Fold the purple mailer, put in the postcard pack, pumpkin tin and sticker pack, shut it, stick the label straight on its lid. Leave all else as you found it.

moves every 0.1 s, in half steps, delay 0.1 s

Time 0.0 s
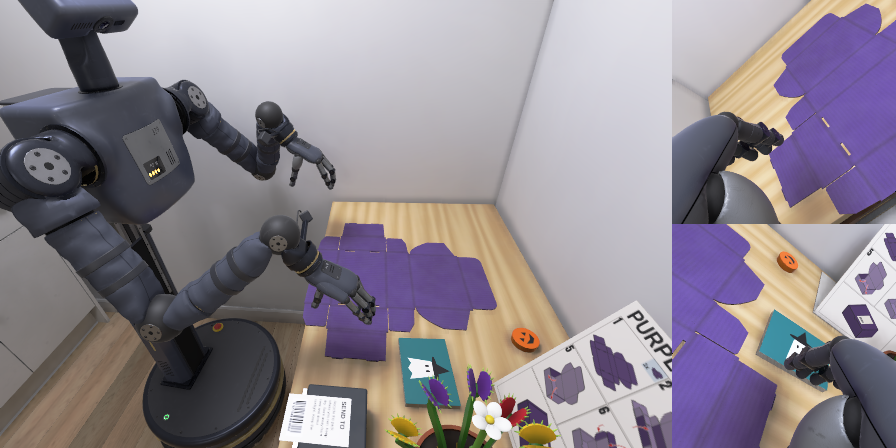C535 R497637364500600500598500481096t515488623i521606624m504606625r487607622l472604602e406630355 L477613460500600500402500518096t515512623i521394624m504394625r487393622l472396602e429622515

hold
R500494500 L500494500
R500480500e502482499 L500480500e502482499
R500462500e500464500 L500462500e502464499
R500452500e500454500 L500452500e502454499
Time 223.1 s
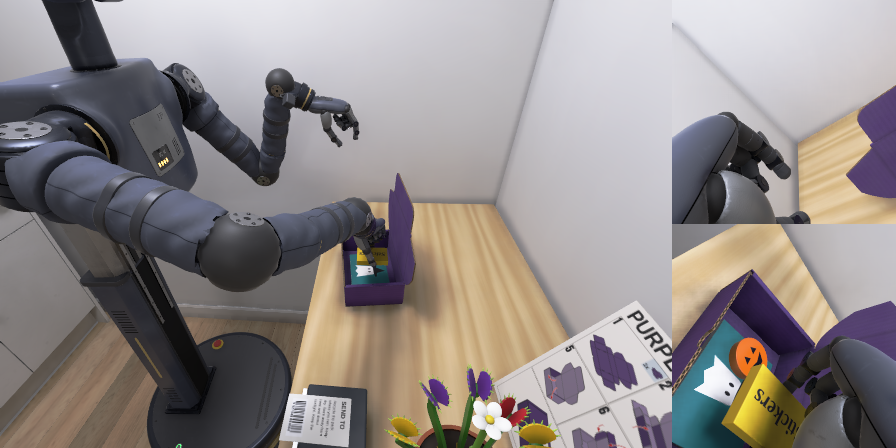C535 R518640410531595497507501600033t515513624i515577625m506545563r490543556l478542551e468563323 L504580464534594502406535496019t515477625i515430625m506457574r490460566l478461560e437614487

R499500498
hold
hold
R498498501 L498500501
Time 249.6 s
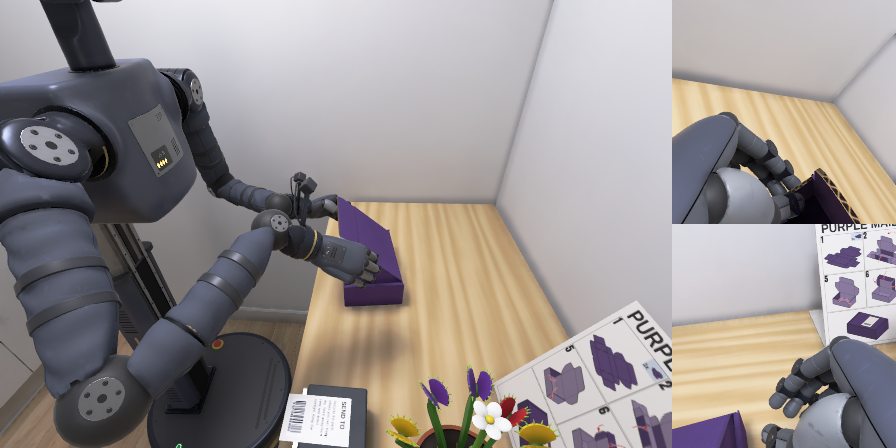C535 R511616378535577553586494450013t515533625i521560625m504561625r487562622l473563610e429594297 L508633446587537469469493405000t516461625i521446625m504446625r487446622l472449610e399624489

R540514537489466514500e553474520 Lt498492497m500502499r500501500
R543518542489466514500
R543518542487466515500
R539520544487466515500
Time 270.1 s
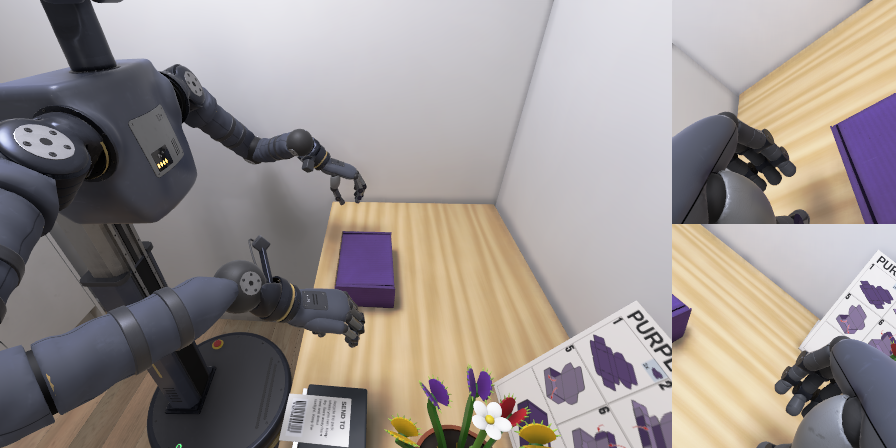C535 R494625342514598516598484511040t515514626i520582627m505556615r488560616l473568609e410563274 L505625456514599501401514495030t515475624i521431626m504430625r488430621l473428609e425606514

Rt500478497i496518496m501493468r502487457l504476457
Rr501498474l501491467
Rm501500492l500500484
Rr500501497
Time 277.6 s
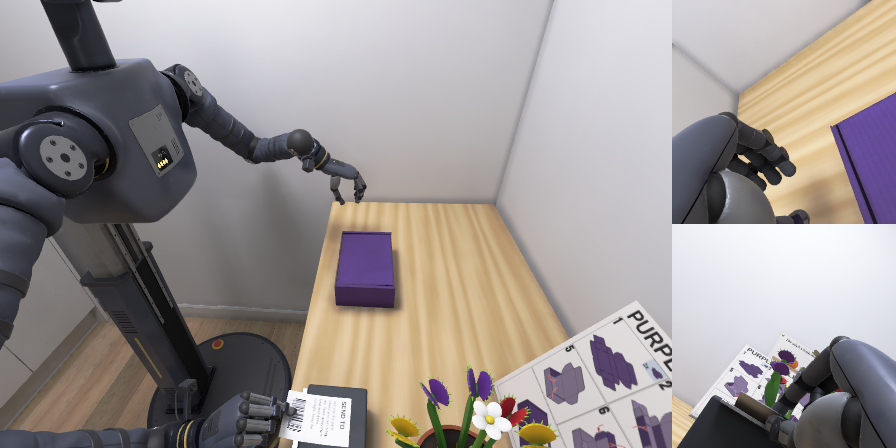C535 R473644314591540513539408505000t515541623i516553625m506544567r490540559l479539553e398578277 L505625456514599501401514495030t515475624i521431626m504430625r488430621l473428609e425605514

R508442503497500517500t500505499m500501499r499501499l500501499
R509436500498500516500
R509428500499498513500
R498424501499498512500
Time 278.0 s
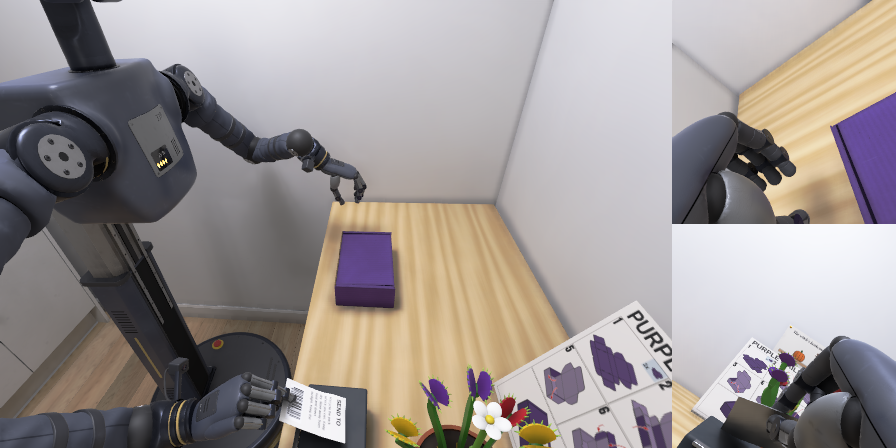C535 R474633315585551512551414507000t515541624i517553625m506545565r490541558l478541552e395564272 L505625456514599501401514495030t515475624i521431626m504430625r488430621l473428609e425605514

R480424500498500510500
R474434511
R486452533501500502500
R509474559
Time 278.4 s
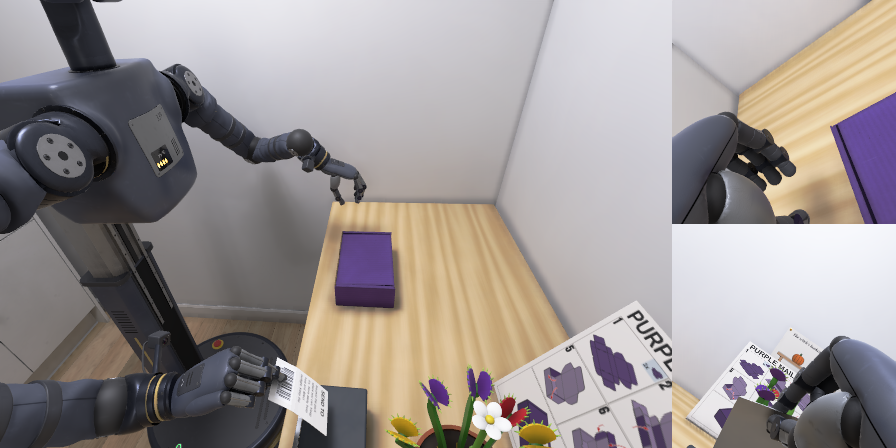C535 R471617315581557511557418508000t515541624i517553625m506545565r490541558l478541552e390547270 L505625456514599501401514495030t515475624i521431626m504430625r488430621l473428609e425605514

R531490580
R543500592
R548502597
R548502597
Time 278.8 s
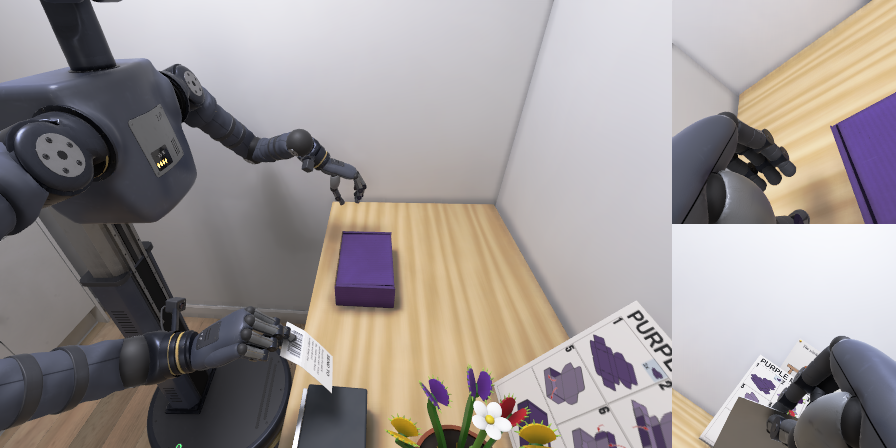C535 R476614331581557511557418507000t515541624i517553625m506545565r490541558l478541552e393555270 L505625456514599501401514495030t515475624i521431626m504430625r488430621l473428609e425605514

R548500597e553590527
R546500598e561588534
R546500598499498498500
R547502595
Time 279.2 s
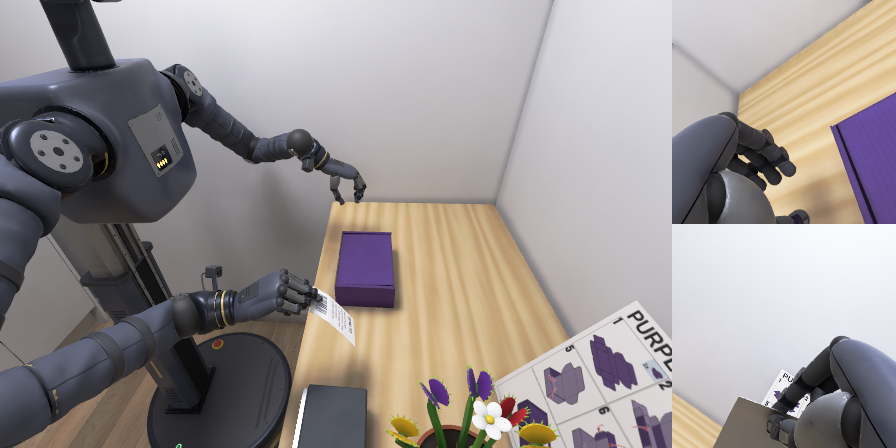C535 R486614352581557512557418507000t515541624i517553625m506545565r490541558l478541552e404575276 L505625456514599501401514495030t515475624i521431626m504430625r488430621l473428609e425606514

R547502595
R545502596e566572569
R546500598e568562575
R548500597e564554579
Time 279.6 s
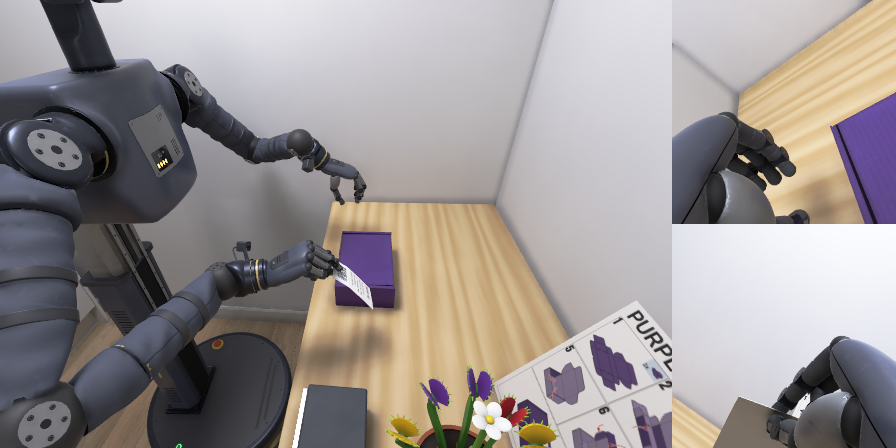C535 R496615372582557512556418508000t515541624i517553625m506545565r490541558l478541552e418592289 L505624456514599501401514495030t515475624i521431626m504430625r488430621l473428609e425606514

R547502595e559548583
R545500596e556542587
R545500596e555534589
R547500595e551526591
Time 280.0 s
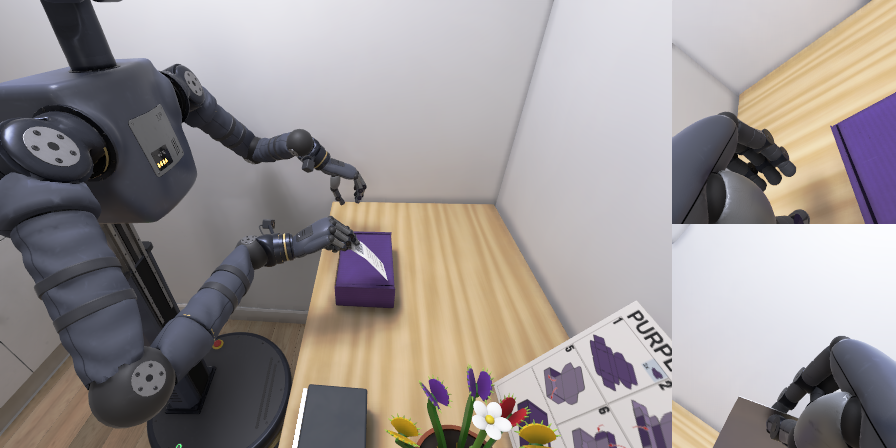C535 R506615393582557512556418508000t515541624i517553625m506545565r490541558l478541552e431603307 L505625456514599501401514495030t515475624i521431626m504430625r488430621l473428609e425605514

R547502595e546520593
R535500574e534512572
R514498537
hold
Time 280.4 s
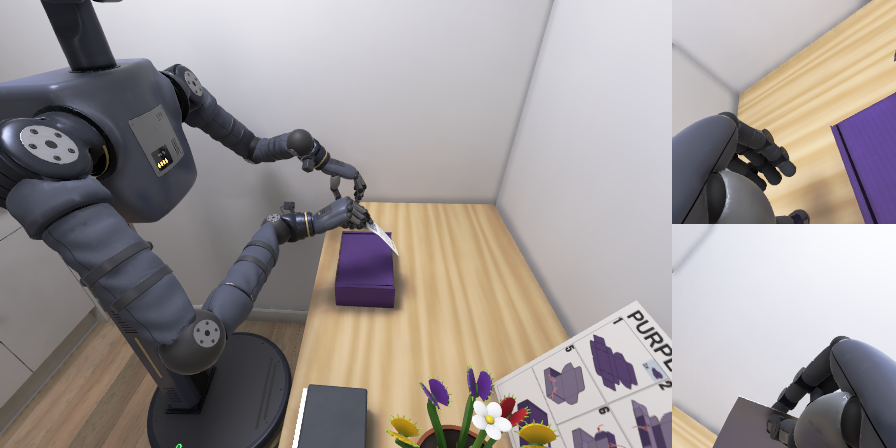C535 R515615412582557512556418508000t515541624i517553625m506545565r490541558l478541552e440607326 L505625456514599501401514495030t515475624i521431626m504430625r488430621l473428609e425606514

R498500496
hold
hold
R487514501502500486500 L519500485495508504500t500496500i500506499m500504500r500504500l500504500
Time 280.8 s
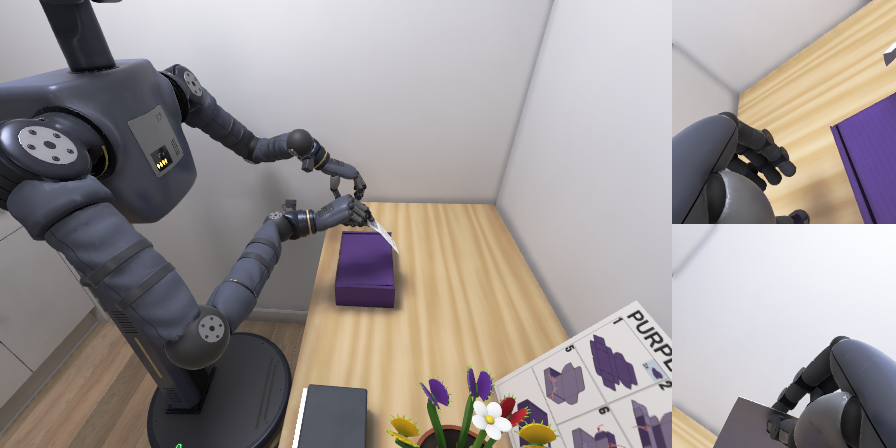C535 R515615413582557512556418508000t515541624i517553625m506545565r490541558l478541552e441607327 L505624456514599501401514496030t515475624i521431626m504430625r488430621l473428609e425606514

R472526501505500476500 L536500468492518506500t500495500m500510500r500505500l500505500
R472538501503498477500 L546500460490524507500i500506500m500504500r500505500l500505500
R481544502502498484500 L546500460489524509500t500496500i500504500m500505500r500505500l500505500
R490550502 L546500460489522509500t500496500i500503500r500504500l500505500
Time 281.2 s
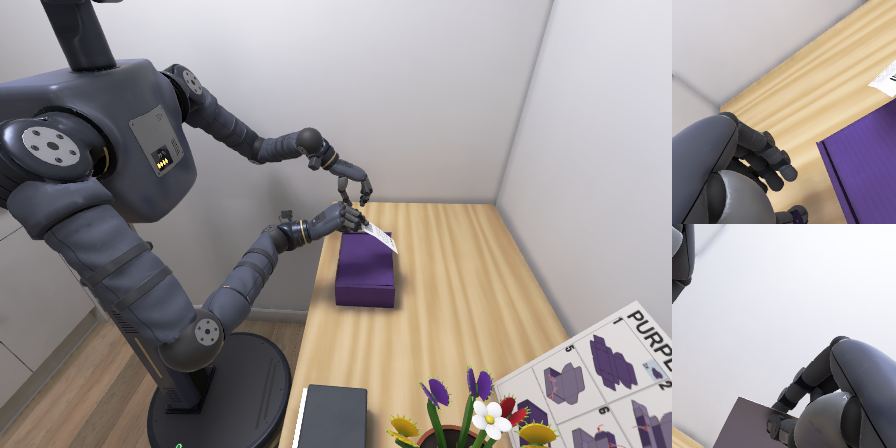C535 R512619414588546513545411507000t515541624i517553625m506545565r490541558l478541552e437610328 L511625450510599495401510506020t515471624i521437625m504437625r488435621l472433609e430605511

R495550502 L546500462488522508500t500499500i500501500m500501500l500503500
R494544501e496506511 L546500462488522508500t500496499i500503500m500501500
R491536500 L543498463490522507500t500498500i500501500
R487528501 L524498476494514505500t500497500
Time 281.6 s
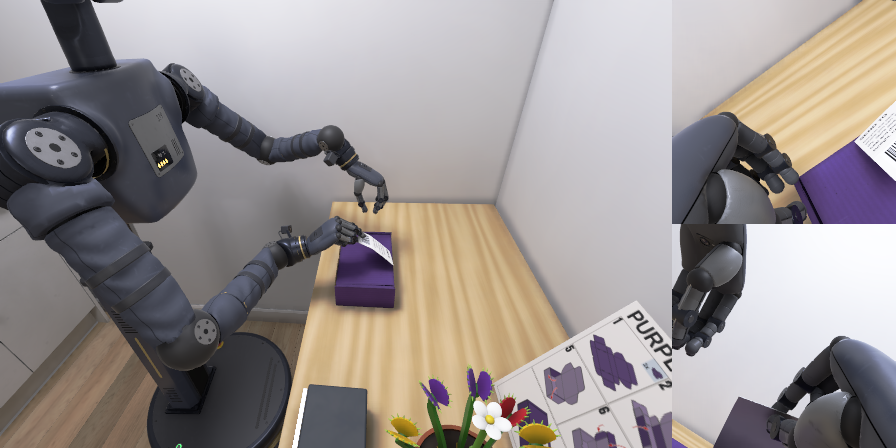C535 R510630414589543514542410506000t515541624i517553625m506545565r490541558l478541552e434613330 L521625442501599485402504521014t516468624i521439625m504439625r488439621l472437609e439603506

R483528501500500500500 L508500492t499500500
R481528502
R483526501 L498498501
R490516502
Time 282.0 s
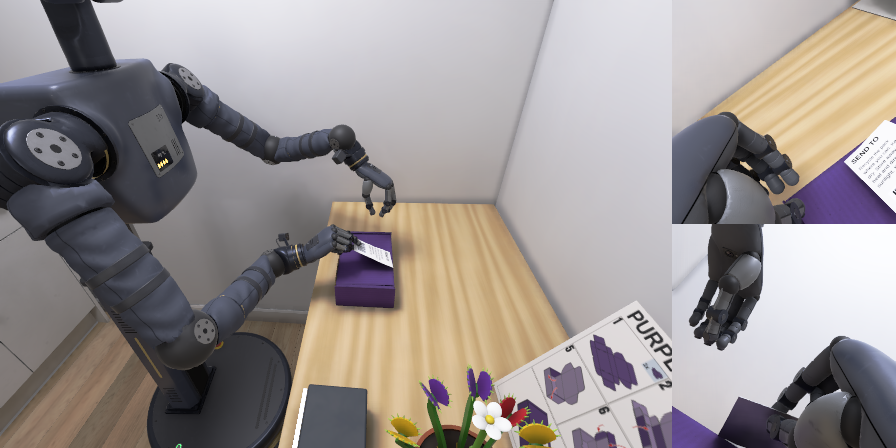C535 R507636414589543514542409506000t515541624i517553625m506545565r490541558l478541552e432615331 L524625439498598483404503527012t515466624i521440625m504439625r488439621l472437609e443602503

hold
hold
hold
R494506501500502504500
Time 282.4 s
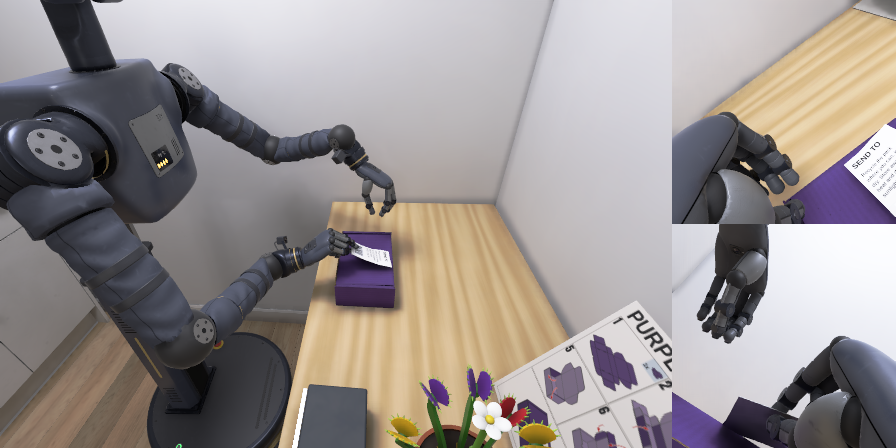C535 R506638414589543514542409506000t515541624i517553625m506545565r490541558l478541552e431615332 L524624438498598483404503527012t515466624i521440625m504439625r488439621l472437609e443602503

R490514502500502509500
R488518503499502512500
R491516504499502512500
R495510502499502507500
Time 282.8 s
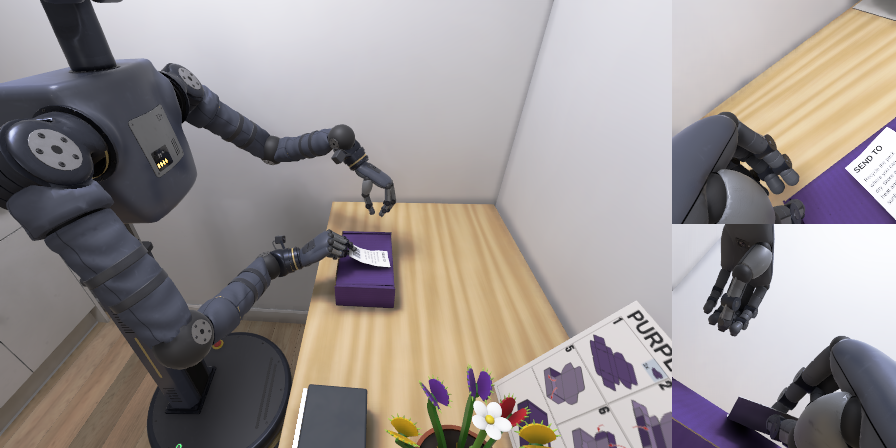C535 R504641415587547513547412506000t515541624i517553625m506545565r490541558l478541552e430616332 L524624439498598483404503527012t515466624i521440625m504439625r488439621l472437609e443602503

hold
hold
hold
R499500503500504500500
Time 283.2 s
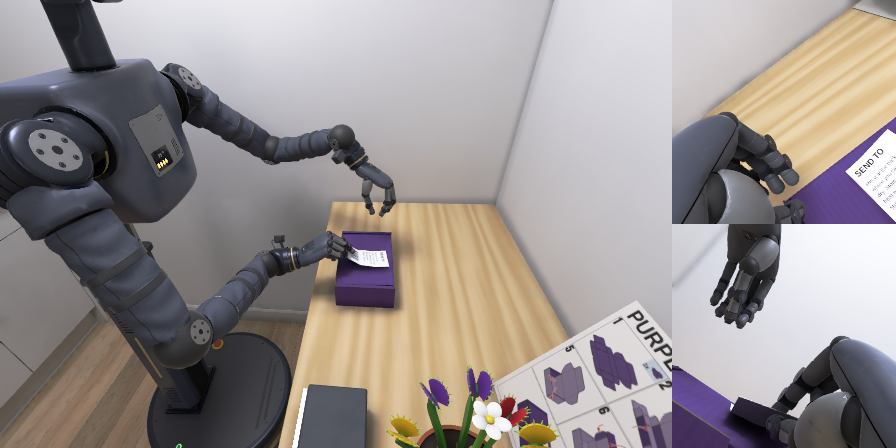C535 R503642415586550511550414506000t515541624i517553625m506545565r490541558l478541552e429617333 L524624439498598483404503527012t515466624i521440625m504439625r488439621l472437609e443602503

R501500506500506500500
R500500509500508500500
R501500506500508500500
hold
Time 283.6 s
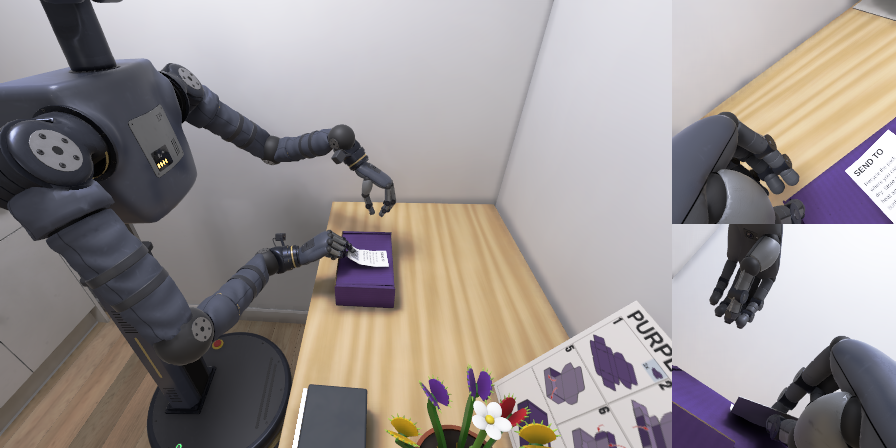C535 R503642416586550508550414504000t515541624i517553625m506545565r490541558l478541552e429618335 L524624439498598483404503527012t515466624i521440625m504439625r488439621l472437609e443602503

hold
hold
hold
Rt502508497i502492497r500501500 L498508486501514497500
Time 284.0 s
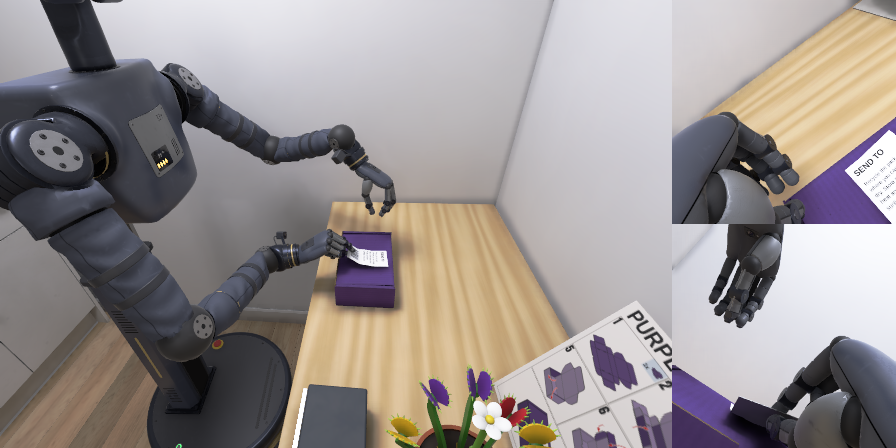C535 R503642416586550507550414503000t515541624i517553625m506545565r490541558l478541552e428618337 L524624438498598483404503527012t515466624i521440625m504439625r488439621l472437609e443602503

Rt503517493i503483492l500500501 L499516472503530497500
Rt504526487i505473486 L497518464503536497500
Rt503527487i504472485m500500499r500501499l500501500 L497516464503536497500
R500500500t503526487i503472484l500501499 L497516464503536497500
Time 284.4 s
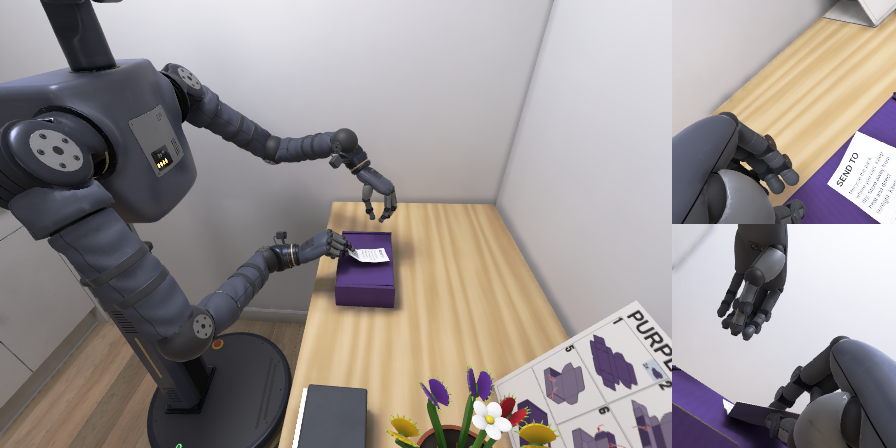C535 R503642416586550507550414503000t516543623i519552625m506545565r490542558l478541553e428618337 L524627434497599485410504543012t515466624i521440625m504439625r488439621l472437609e444602502

Rt505526487i505473485m500500498 L498518466503536497500
Rr500501499l501500499 L498516466503534497500
L495518465503534497500
L497518464503536497500
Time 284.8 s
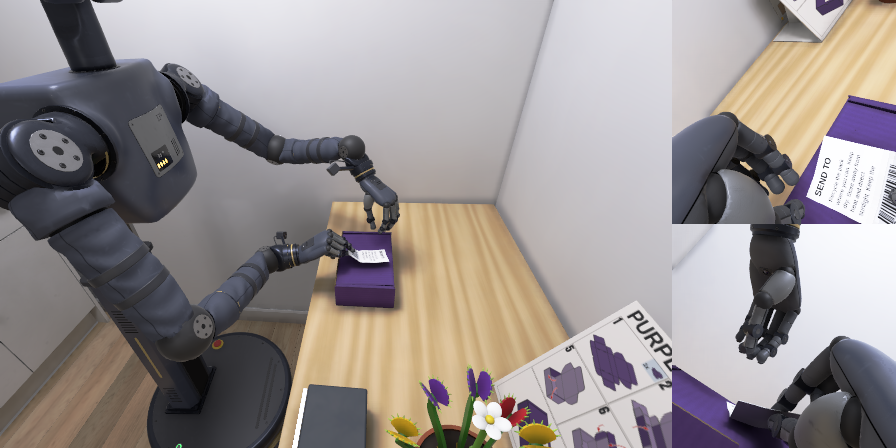C535 R503642416586550507550413503000t514543623i517552625m506545563r490543557l478542552e429618337 L523631427496599488424505565012t515466624i521440625m504439625r488439621l472437609e448601499

L497516464501536497500
L497516464501536497500
L496518467503534497500
L492522473505534496500
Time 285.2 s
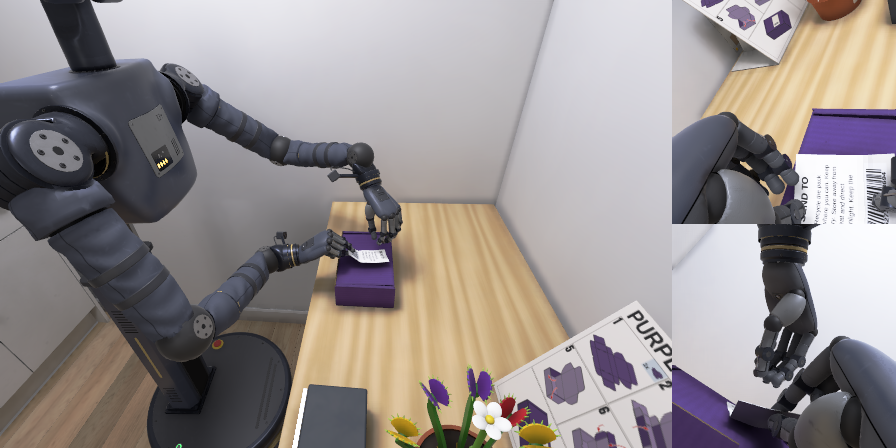C535 R503642416586550507550414503000t514543623i517552625m506545563r490543556l478542551e429618337 L522634419495599491444505583012t515466624i521440625m504439625r488439621l472437609e452599494

L491524480505534496500
L490528487505536498500
L489528490507534497500
L491528495505522498500
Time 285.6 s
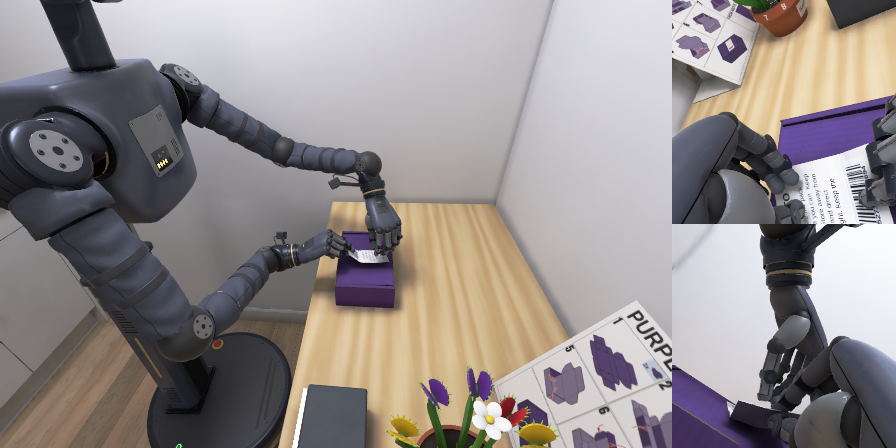C535 R503642416586550507550414503000t514543623i517552625m506545563r490543556l478542551e429618337 L521640414496600496467503594012t515466624i521440625m504439625r488439621l472437609e455598488

L496530500504510498500
L496530502502506499500
L496530502502504499500
L497524503
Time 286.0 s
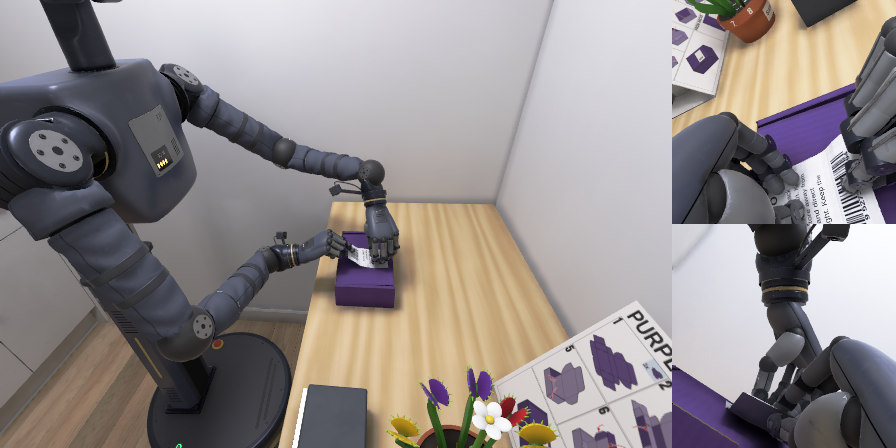C535 R503642416586550507550414503000t515543623i517552625m506545563r490543556l478542551e429618337 L520645414497600499479501598012t515467624i521440625m504440625r488439621l472437609e456599486

L499524503t500496500i500502500m500501500
Lt501492498i500504498m500502499
Rt504521491i504480490 Lt501491498i500505499
Rt501507497i501493497 L496522502501500502500t501494498i500503499
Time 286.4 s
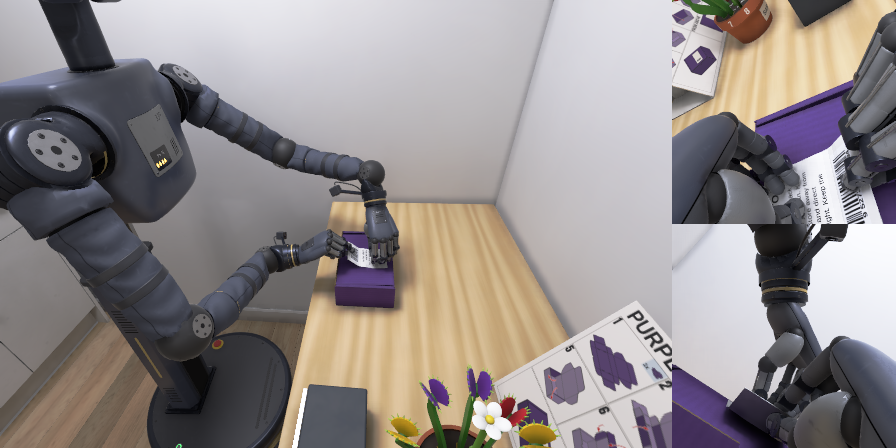C535 R503642416586550507550413503000t516542623i517552625m506545563r490543556l478542551e429618337 L520645414498600500480500598008t515464623i521442625m504441625r488439621l472437609e456598486

Rt500499500i500501500 Lt501498500
Rt500498500i500502500 L495520504i500498501
Rt500497500i500503500 Lt500502501m500498502
Lt500503501i500497501
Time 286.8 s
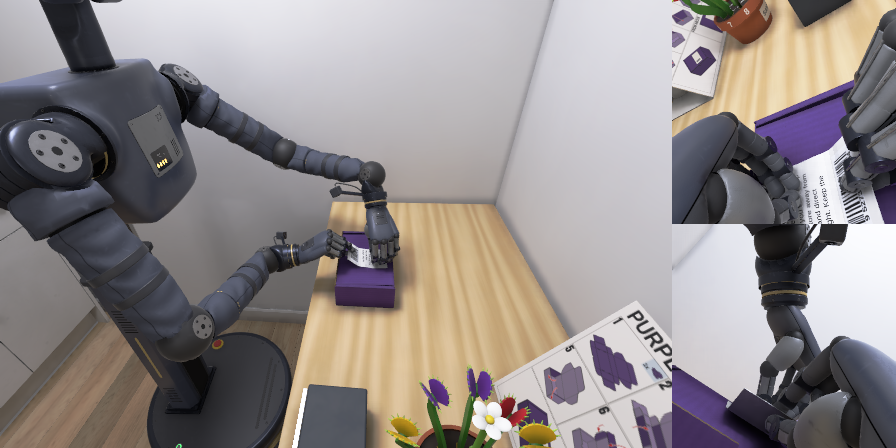C535 R503642416586550507550413503000t516540624i517553625m506545563r490543556l478542551e429618337 L520646413498600499480500598000t516459622i521446623m504443623r488439621l472437609e456599485

Lt500504502i500496502
Lt500505502m500497502
Rt500497500i499504500m500500501r500499501l500500501 Lt500506502i500495502
Rt499496500i499505500m500498504r500498503l500498503
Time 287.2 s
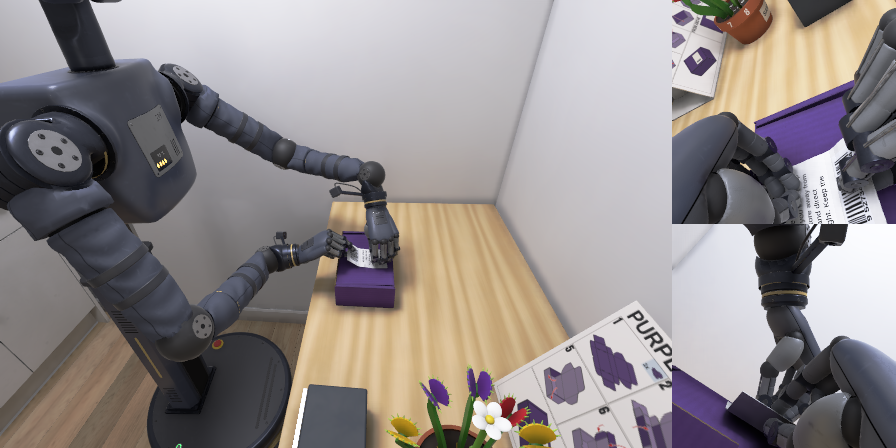C535 R503642416586550507550413503000t516537624i517555625m506545563r490543556l478542551e429618337 L520646413498600499480501598000t515458622i521446624m504443623r488439621l472437609e456599485

Rt499495500m500499507r500497504l500499503
Rt499496500m500499504r500498506l501498505 Lt500507502
R500500500t499497500i500502500m500500502l500500503
R496500500t499498500m500500502r500500504l500500503
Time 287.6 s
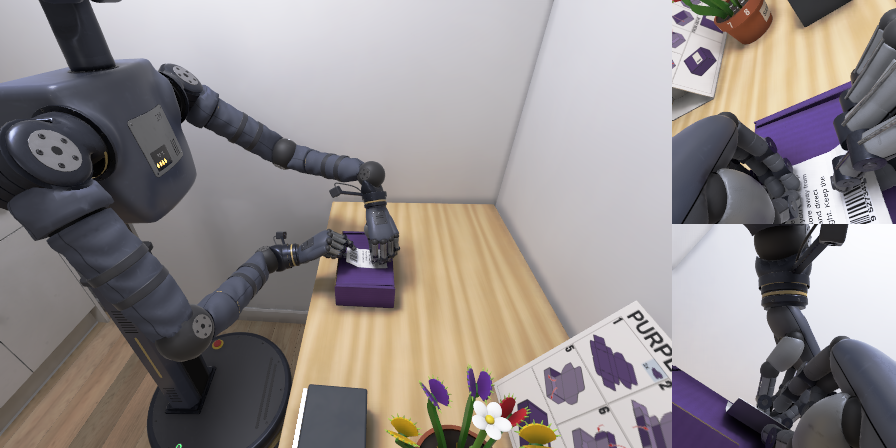C535 R503642416586550507550413503005t516532624i516560625m507543569r490540561l478540555e429618337 L520646413498600499480501598000t515459622i521446624m504443623r488439621l472437609e456599485

R492498501t499498500i500502500l500500502
R487498501499500503500m500500502r500500502
R486496502m500500502
R482496504m500500502r500500501l501500501e498500496
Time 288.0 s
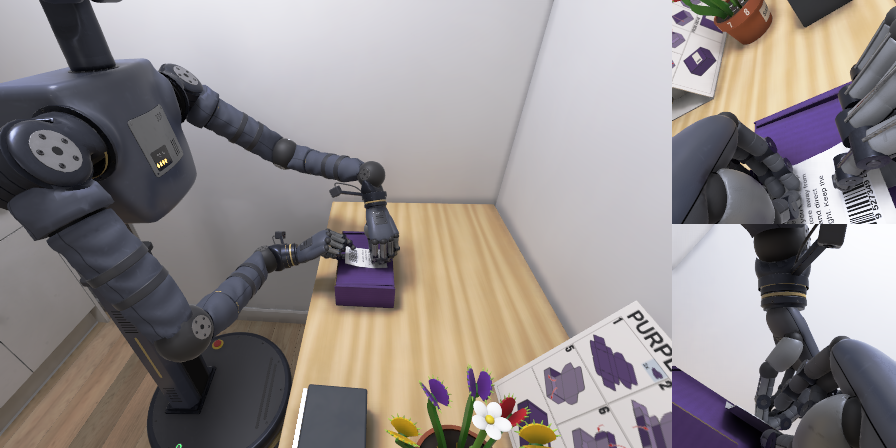C535 R502642416586550506550414504010t514528625i516562625m507543571r490540565l478540558e428618337 L520646413498600499480501598000t516459622i520445624m504443623r488439621l472437609e456599485

R482496504501500502500t501499500i499502501m500500502
R476494506500498509500t501500500m500500502l500499501
R468490506499500513500t501499500i499503500l500499501
R469486505498500516500
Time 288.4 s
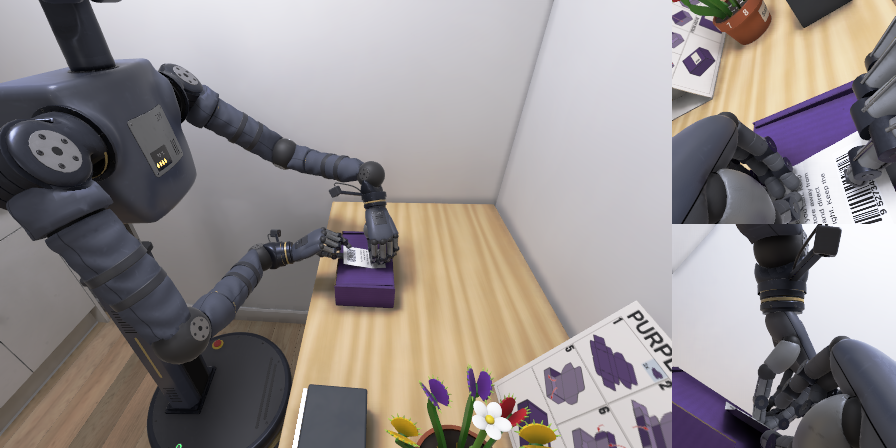C535 R498641417585553507553415504011t514528624i515564626m507543573r490540566l479539559e427618336 L519646413498600499480500598002t517461623i521444624m504443623r488439621l472437609e456599485

R471486504499500518500
R484490503i500501500
R496498500500500504500
hold
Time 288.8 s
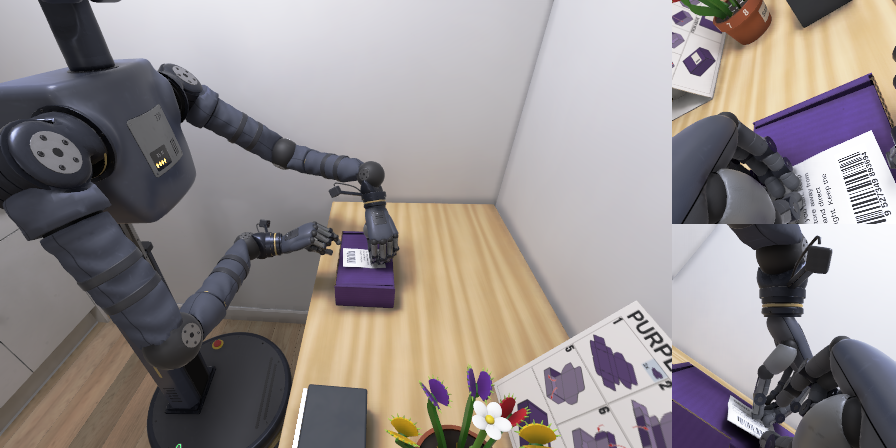C535 R491638418579561506561421504012t515527624i515566625m507543574r490540566l479539560e424619334 L519646413498600499480500598002t517461623i520444624m504443623r488439621l472437609e456599485

R504502500
hold
hold
R504502500
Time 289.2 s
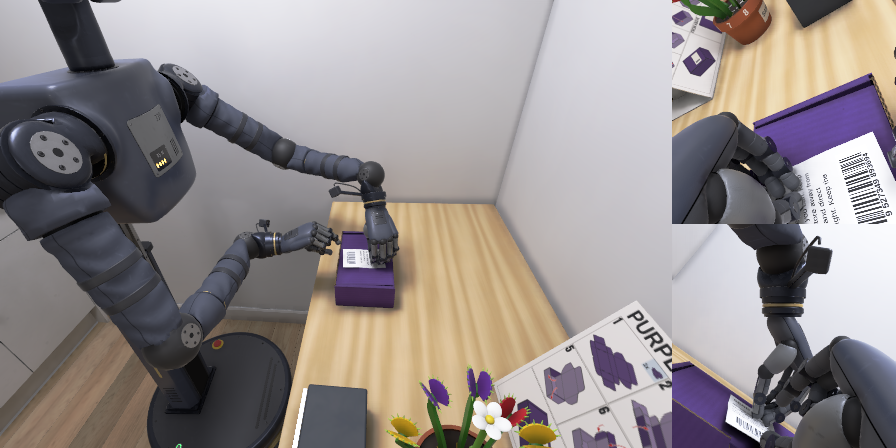C535 R491638418579561506561421505012t515527624i515566625m507543574r490540566l479539560e424619334 L519646413498600499480500598002t517461623i520444624m504443623r488439621l472437609e456599485

R506504499
hold
R504502500
hold
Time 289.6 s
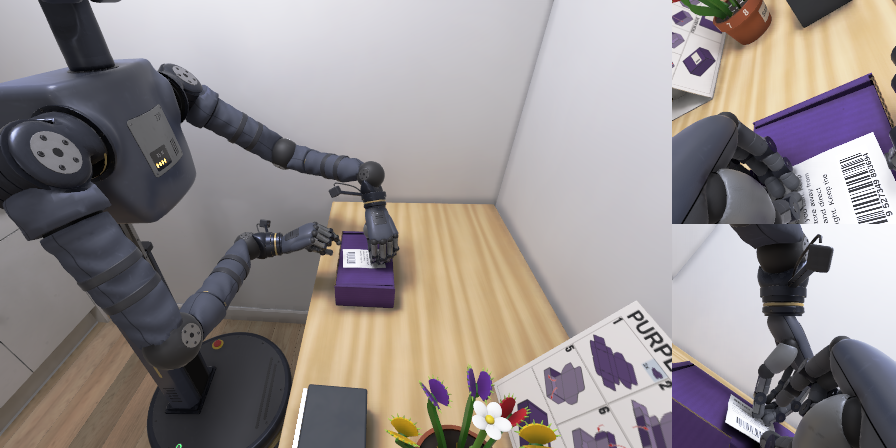C535 R492638418579561506561421505012t515527624i515566625m507543574r490540566l479539560e424619334 L519646413498600499480500598002t517461623i520444624m504443623r488439621l472437609e456599485

hold
R485496461497506508500e489496470 L501494506t498506502i501495502m500496502
R465492421495512513500e473492440 L501474506t498507502i501494502m500494502r500498500l500498500
R456488401493514514500e466488428 L503470501499508498500t499510501i500491501m500491501r500493500l500493500
R458486401494514516500i500501500e466482428 L500482500498518496500t500504500i500497500m500497500r500497500l500497500
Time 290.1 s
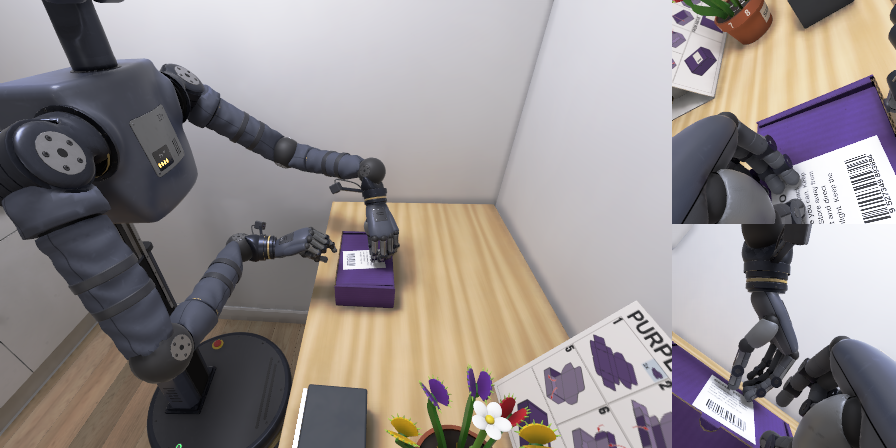C535 R487637407575566500566425503012t515527624i515566625m507543574r490540566l479539560e422618328 L520643414497600500480500598013t515467625i521439626m504439625r488438621l472436609e457598486

R475484400496508521500e474468417 L501494502498522496500t500509500i500491500m500492500r500492500l500492500
R499482400501502526500t500499500i500502500e485450404 L503502503497522497500m500494500
R518480398505494531500i500501500e496430392 L504526500497514499500t500506500
R527476394507490534500t500498500i500502500e498408387 L502544499
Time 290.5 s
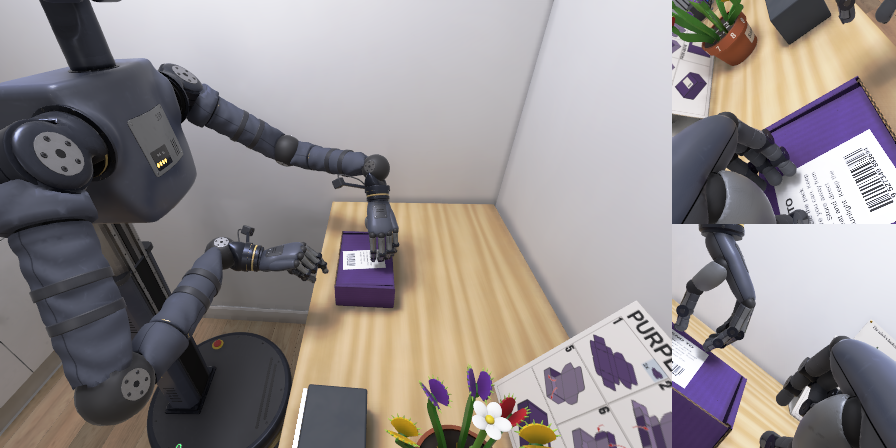C535 R483634385563578497578437501014t515527624i515567625m507543574r490540566l479539560e416612310 L520642415500600498496502600031t515476625i521430626m504430625r488429622l472427609e458596485

R529474393509488535500i500501500e497390390 L499536498
R530476395510488537500t500498500e490380399 L498516501
R532480396510490537500i500501500e483376413 L499496503
R535478397510490537500i500502500 L495474502
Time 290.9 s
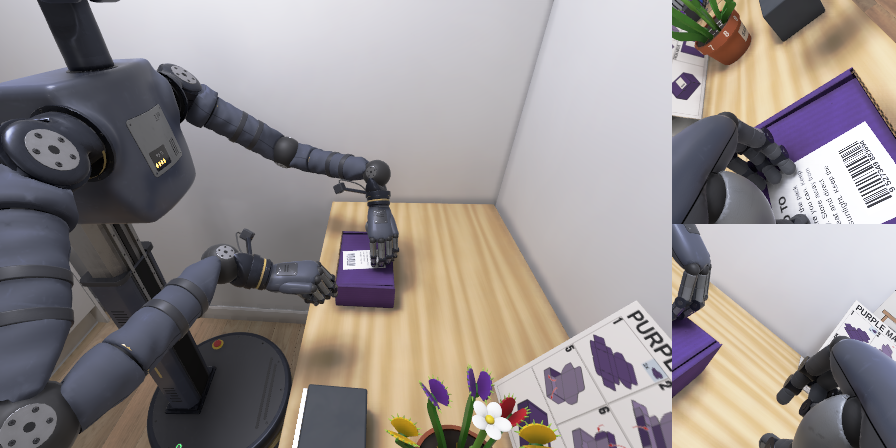C535 R488629363540591507591459506016t515525624i515568625m507543574r490540566l479539560e415590287 L520645414500600499496501600035t514479624i521429626m504429625r488429622l472427609e459597483

R532478396510490537500 L465472505
R527476403511490535500t500499500 L433488508
R514482437508494523500 L442522508
L477544503
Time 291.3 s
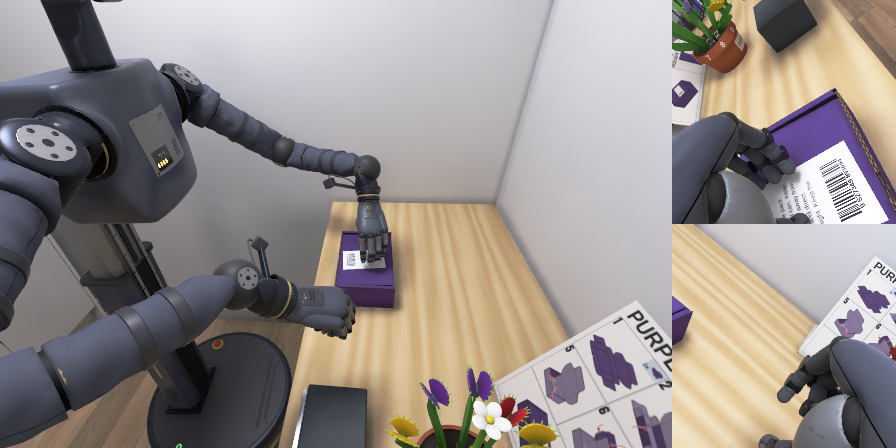C535 R495625342516598515598482510018t515524624i515570625m507543574r490540566l479539560e410566274 L512642415500600498496502600034t515478625i521429626m504429625r488429622l472427609e455598489

R502504499 L498538501
L503518501
L501498502
L496476502t498499500e507490515
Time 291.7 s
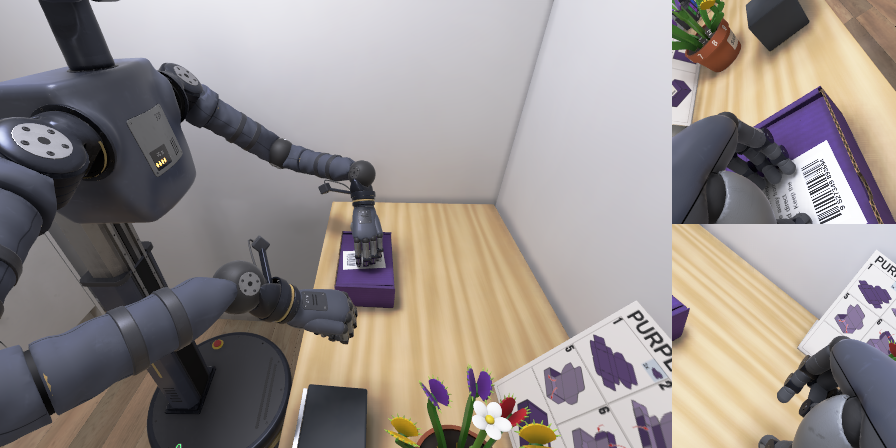C535 R494625341514598516598484511018t515524624i515570625m507543574r490540566l479539560e410563274 L510646415500600499496501600035t516479624i521429626m504429625r488429622l472427609e453600490

L469470505t499499500
L438486508
L443520506
L475544502
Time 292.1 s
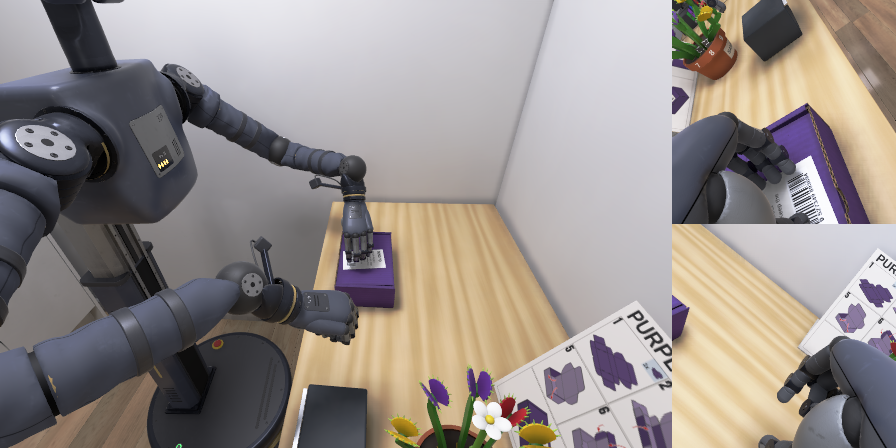C535 R495625342514598516598484511018t515524624i515570625m507543574r490540566l479539560e410564274 L502643416499600498496502600034t515477624i521429626m504429625r488429622l472427609e450600496

L498538501
L503518501
L500498500
R503502501 L501470502i500500499
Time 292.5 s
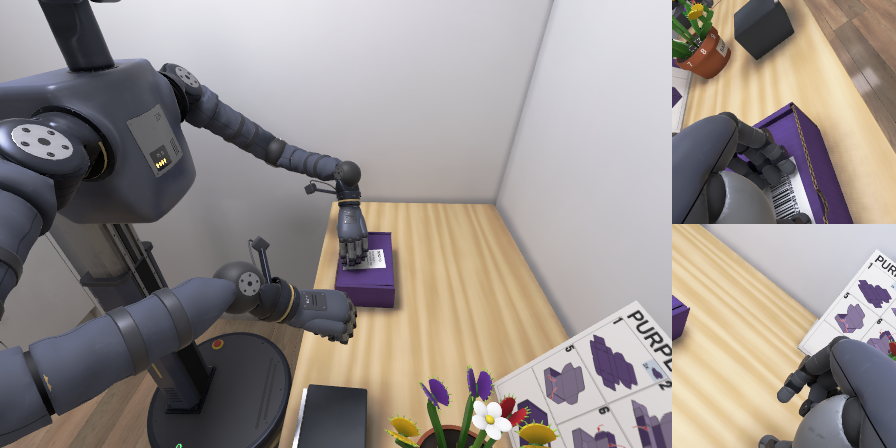C535 R494625341514598516598484511018t515524624i515570625m507543574r490540566l479539560e410564274 L501646416500600499496501600034t515478624i521429626m504429625r488429622l472427609e448602497

L503438501
L500424500
L497448499
L500480500
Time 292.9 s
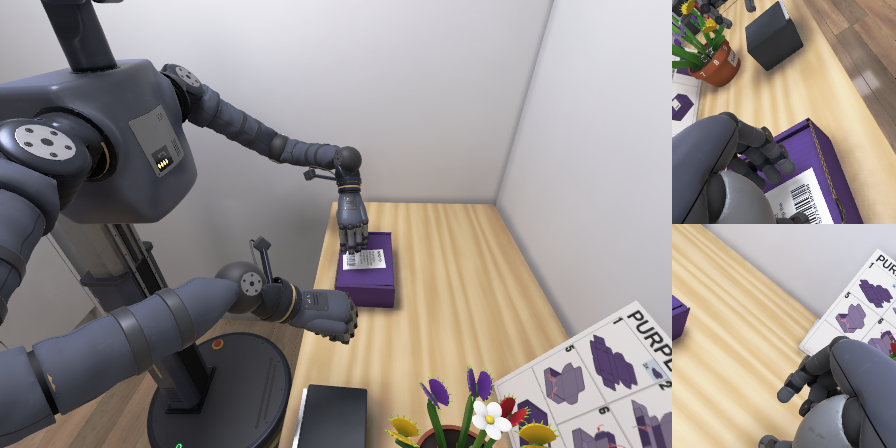C535 R494625342514598516598484511018t515524624i515570625m507543574r490540566l479539560e410564274 L501634416500600498496502600034t515477624i521429625m504429625r488429622l472427609e450599498

hold
L501500502
hold
hold
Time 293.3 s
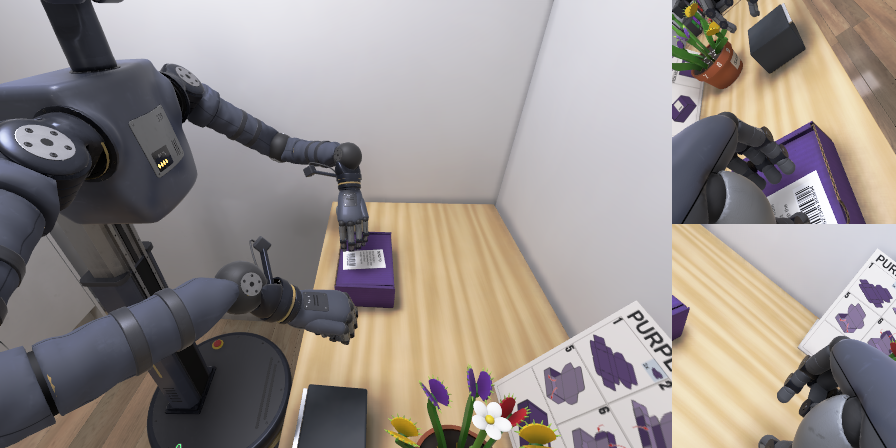C535 R495625342514598516598484511018t515524624i515570625m507543574r490540566l479539560e410564274 L501633416499600498496502600034t515477624i521429625m504429625r488429622l472427609e451598498

hold
R496498500 L499500498
hold
hold
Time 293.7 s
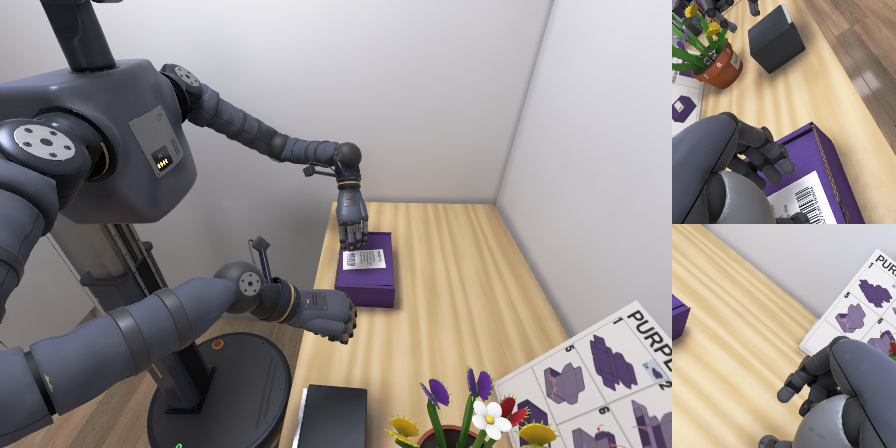C535 R494625342514598516598484511018t515524624i515570625m507543574r490540566l479539560e409564274 L501633416499600498496502600034t515477624i521429625m504429625r488429622l472427609e451598498

hold
L500496515499484498500
L502494530499468498500
L503492536498462496500
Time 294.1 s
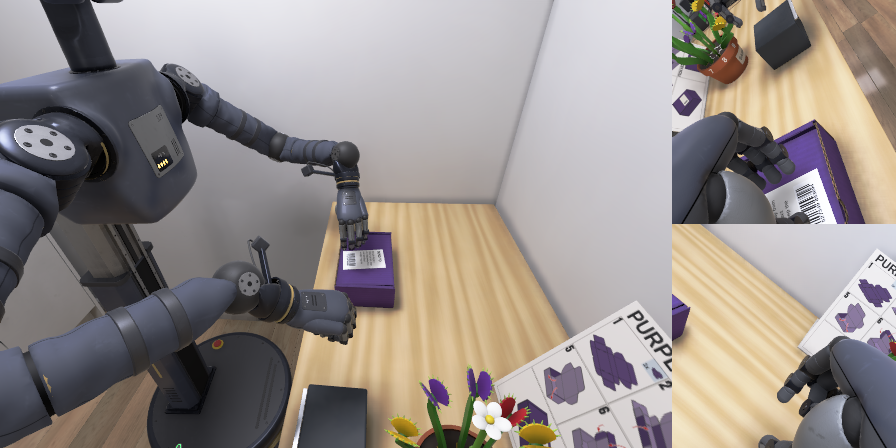C535 R494625341514598516598484511018t515524624i515570625m507543574r490540566l479539560e409563274 L501633418500600498489502599034t515477624i521429625m504429625r488429622l472427609e450598500

L502492534498462496500
L502492534497462497500
L504494533497460497500
L504494533499460498500
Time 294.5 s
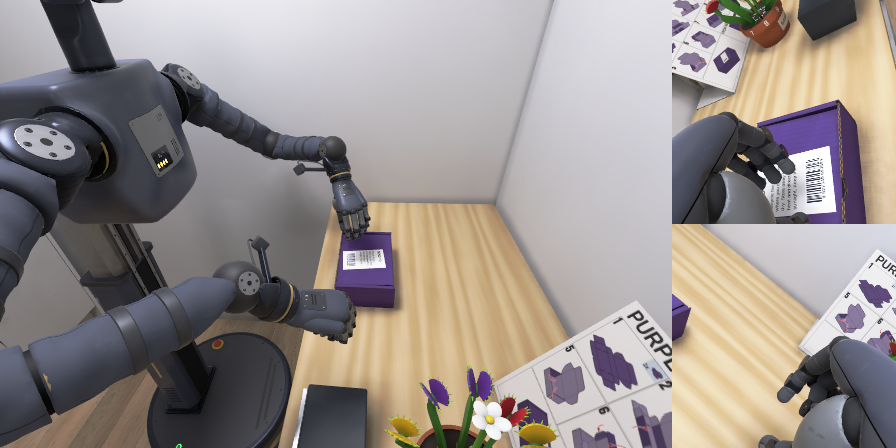C535 R494625342514598516598484511018t515524624i515570625m507543574r490540566l479539560e409563274 L502631426503600496461505592034t515477624i521429625m504429625r488429622l472427609e443599507

L502492534499462498500
L502492534498462496500
L504494533498462496500t500499500i500499500
L504492533497460497500i500501500
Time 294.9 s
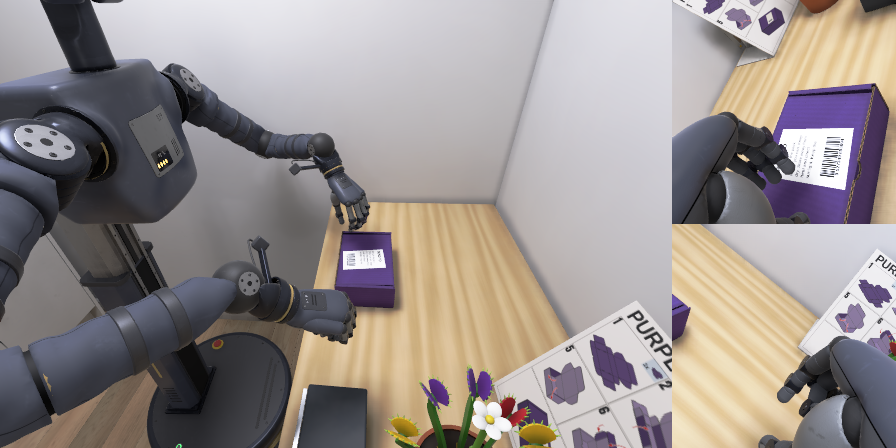C535 R494625342514598516598484511018t515524624i515570625m507543574r490540566l479539560e409563274 L502629433506600496437507577034t515477624i521429625m504429625r488429622l472427609e436600513

L504492533497460499500
L501494532499462498500
L501494532499462498500i500499500r500501500l500501500
L504494533498462496500i500500501m500501500
